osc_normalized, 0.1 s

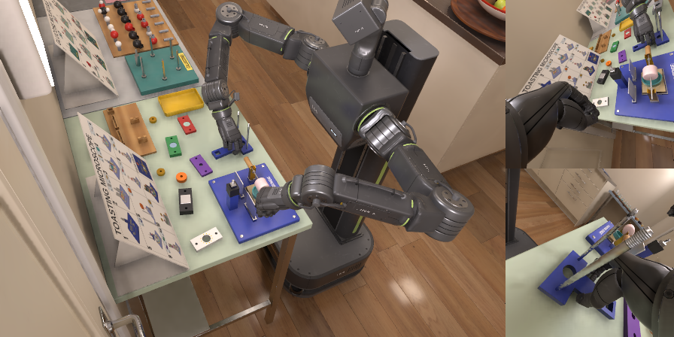R 393 -114 13, 0 0 -100, -14 99 0, 28, tips 12 17 105, 20 57 106, 5 58 105, -8 34 56, -18 33 50. L 472 279 202, 0 0 -100, -67 74 0, 0, tips 12 -35 104, 20 -42 105, 5 -42 105, -8 -35 51, -18 -34 46. Base. Camera 803 759 1046, -32 -56 -76, -90 43 6

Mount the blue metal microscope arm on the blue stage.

[0.001, -0.002, 0.001, 0.000, 0.000, 0.000, 0.74, 0.007, 0.063, -0.032, -0.007, -0.038, -0.012, 0.000, -0.029, -0.013, 0.000, 0.000, 0.000, 0.006, 0.000, 0.000, 0.000, 0.000, 0.000, 0.000, 0.000, 0.000, 1.00, 0.000, 0.000, 0.000, 0.000, 0.000, 0.000, 0.000, 0.000, 0.000, 0.000, 0.000, 0.000, 0.000, 0.000, 0.000, 0.000, 0.000, 0.000]
